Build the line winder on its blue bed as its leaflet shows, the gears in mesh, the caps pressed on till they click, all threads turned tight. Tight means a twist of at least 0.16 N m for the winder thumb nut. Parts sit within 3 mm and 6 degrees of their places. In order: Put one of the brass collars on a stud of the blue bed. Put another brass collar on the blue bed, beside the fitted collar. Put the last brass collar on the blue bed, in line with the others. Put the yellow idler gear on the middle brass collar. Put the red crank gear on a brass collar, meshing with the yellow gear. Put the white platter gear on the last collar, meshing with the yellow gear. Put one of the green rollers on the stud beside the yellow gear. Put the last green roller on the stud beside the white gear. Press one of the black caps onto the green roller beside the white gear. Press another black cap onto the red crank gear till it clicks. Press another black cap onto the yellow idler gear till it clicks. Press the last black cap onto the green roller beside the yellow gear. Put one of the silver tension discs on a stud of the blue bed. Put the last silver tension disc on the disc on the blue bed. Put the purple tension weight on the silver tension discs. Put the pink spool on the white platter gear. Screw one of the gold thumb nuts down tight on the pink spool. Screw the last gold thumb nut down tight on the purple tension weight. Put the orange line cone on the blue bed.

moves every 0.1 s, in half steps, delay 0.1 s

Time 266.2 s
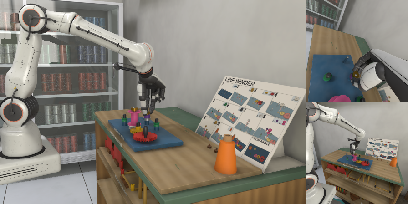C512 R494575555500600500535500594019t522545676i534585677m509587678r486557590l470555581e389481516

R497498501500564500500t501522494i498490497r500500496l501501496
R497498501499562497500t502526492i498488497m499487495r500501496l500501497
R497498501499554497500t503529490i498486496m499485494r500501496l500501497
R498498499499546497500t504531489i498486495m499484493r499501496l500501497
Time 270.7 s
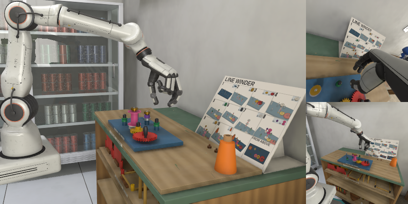C512 R514557522499600500598501480038t522537676i533596678m508596678r486557594l470555585e379479516

R555484406
R556486402499498497500
R556488402499498497500
R556490404499498497500
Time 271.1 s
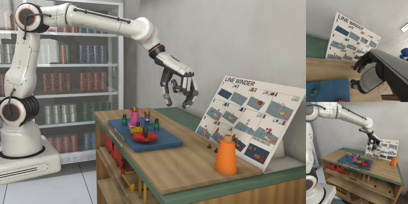C512 R527554501499600500599501483038t522537676i533596678m508596678r486557594l470555585e391481512

R556492404499498497500
R556494404499498497500
R555496406499498497500
R556498404499496497500
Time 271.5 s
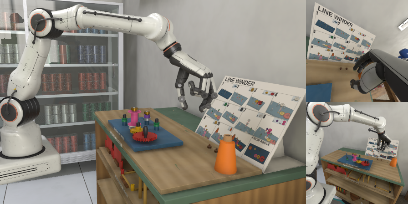C512 R539553480499600500599501485038t522537676i533596678m508596678r486557594l470555585e406487505

R555500406
R555504406499498497500
R553510411499498497500
R546516423499498497500
